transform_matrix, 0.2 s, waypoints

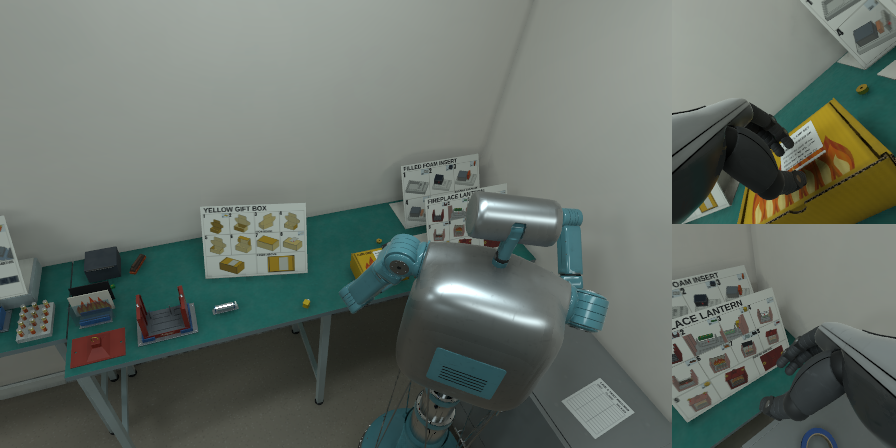R 572 -121 344, 1 59 -80, 95 -26 -18, 43, tips 15 18 125, 21 76 125, 4 76 126. L 424 326 115, 22 21 -95, -67 -68 -30, 32, tips 15 -20 123, 22 -67 125, 4 -67 125. Base. Camera -884 165 1472, 70 22 -68, 35 -94 6
right matrix: 0.317 0.948 0.013 0.572 0.760 -0.262 0.595 -0.121 0.568 -0.178 -0.804 0.344; gripper: 0.043; thumb: 0.015 0.018 0.125; index: 0.021 0.076 0.125; middle: 0.004 0.076 0.126
left matrix: 0.710 -0.669 0.219 0.424 -0.704 -0.679 0.210 0.326 0.009 -0.303 -0.953 0.115; gripper: 0.032; thumb: 0.015 -0.020 0.123; index: 0.022 -0.067 0.125; middle: 0.004 -0.067 0.125
base: 0.000 0.000 0.000

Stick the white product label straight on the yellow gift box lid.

right matrix: 0.308 0.951 0.013 0.572 0.764 -0.256 0.592 -0.122 0.567 -0.172 -0.806 0.344; thumb: 0.016 0.018 0.125
left matrix: 0.681 -0.725 0.105 0.425 -0.732 -0.673 0.100 0.326 -0.002 -0.145 -0.989 0.110; gripper: 0.036; thumb: 0.015 -0.019 0.124; middle: 0.004 -0.068 0.125
